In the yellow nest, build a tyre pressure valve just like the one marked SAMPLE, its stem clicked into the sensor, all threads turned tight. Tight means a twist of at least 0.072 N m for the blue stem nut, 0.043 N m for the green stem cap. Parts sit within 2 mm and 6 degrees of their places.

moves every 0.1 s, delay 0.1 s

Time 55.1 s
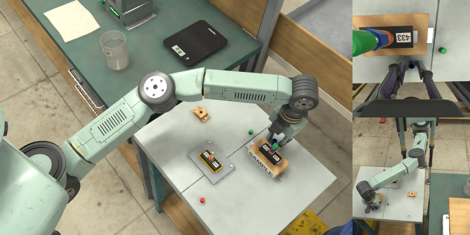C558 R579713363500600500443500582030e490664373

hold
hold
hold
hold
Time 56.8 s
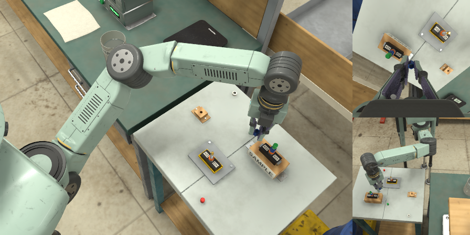C558 R551683354501600501402501520013e469647384

R448500483499474501500e469503523
R449508484499474502500e471507522
R460517487499478502500e476508518
R473522491499483501500
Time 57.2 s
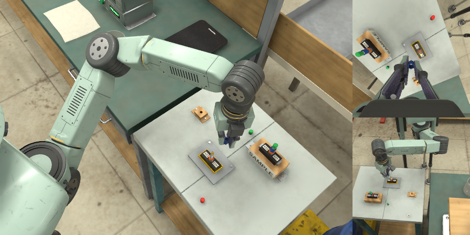C558 R533685349501600501401501487013e459648392

R485521494499490501500
R494515497
R499509499
R500505500
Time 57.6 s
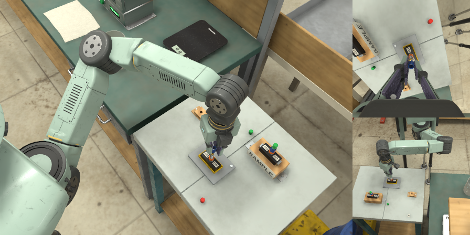C558 R527692347500600500403500475013e454650395

hold
hold
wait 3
R500502500
R500504500
